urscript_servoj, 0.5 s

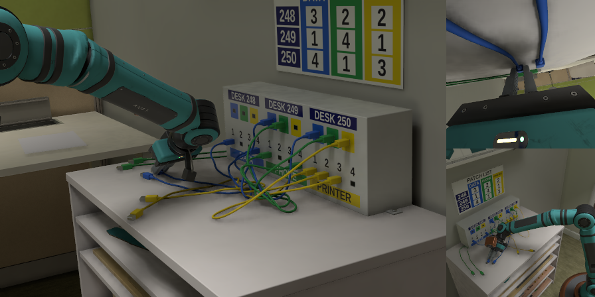R joints -8 15 103 61 62 -105, 782 274 18, 11 79 -60, -99 14 0, 13. Camera -194 -963 436, 67 70 -24, 71 -70 -6
servoj([-0.1393, 0.2562, 1.8026, 1.0612, 1.0736, -1.8375])
rq_move(224)

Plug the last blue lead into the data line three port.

servoj([-0.1264, 0.1441, 1.8129, 1.0445, 0.8966, -1.5836])
rq_move(255)
